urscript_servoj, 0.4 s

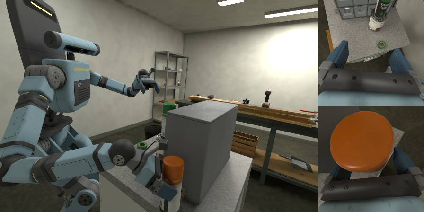R joints 4 45 17 93 -131 51 -7, 611 -682 103, 84 -7 -54, -9 -100 0, 94. L joints 68 16 -59 103 -115 63 9, 586 -92 314, 31 -76 -57, -93 -38 0, 94. Torso joints 331. Camera 511 -1093 434, 13 97 -21, 99 -12 6
servoj([0.0733, 0.7784, 0.3053, 1.6212, -2.2818, 0.8945, -0.1224]) # right
rq_move(0) # right
servoj([1.1921, 0.2765, -1.0307, 1.7933, -2.0144, 1.1002, 0.1588]) # left
rq_move(0) # left
set_torso([0.331])

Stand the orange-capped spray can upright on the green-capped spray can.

servoj([0.0726, 0.7790, 0.3063, 1.6210, -2.2787, 0.8946, -0.1229]) # right
rq_move(105) # right
